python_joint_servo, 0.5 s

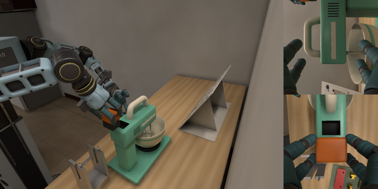R joints 91 17 -84 61 -80 74 -120, 606 -5 314, 12 40 -91, 96 -29 0, 42, tips 19 -28 130, 19 30 131, -19 30 131, -19 -29 131. L joints 42 65 -81 89 -139 -39 -158, 552 220 205, 70 -72 4, 2 -2 -100, 88, tips 19 52 131, 19 -53 131, -19 -52 131, -19 53 131. Torso joints 771. Base. Camera 880 -399 625, -32 82 -47, 94 32 -8
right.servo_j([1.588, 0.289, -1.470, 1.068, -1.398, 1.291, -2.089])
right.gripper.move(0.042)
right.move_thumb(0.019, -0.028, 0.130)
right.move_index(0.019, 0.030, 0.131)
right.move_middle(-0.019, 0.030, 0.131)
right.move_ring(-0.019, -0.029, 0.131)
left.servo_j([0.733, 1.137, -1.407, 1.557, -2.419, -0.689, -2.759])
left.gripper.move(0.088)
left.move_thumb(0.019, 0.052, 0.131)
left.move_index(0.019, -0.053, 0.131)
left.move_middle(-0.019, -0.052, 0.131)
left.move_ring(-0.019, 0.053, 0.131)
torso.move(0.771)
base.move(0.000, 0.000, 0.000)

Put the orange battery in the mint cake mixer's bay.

right.servo_j([1.594, 0.109, -1.468, 0.848, -1.398, 1.292, -2.131])
right.gripper.move(0.028)
right.move_thumb(0.019, 0.011, 0.111)
right.move_index(0.018, -0.027, 0.088)
right.move_middle(-0.020, -0.027, 0.088)
right.move_ring(-0.020, 0.027, 0.090)
left.move_index(0.019, -0.052, 0.131)
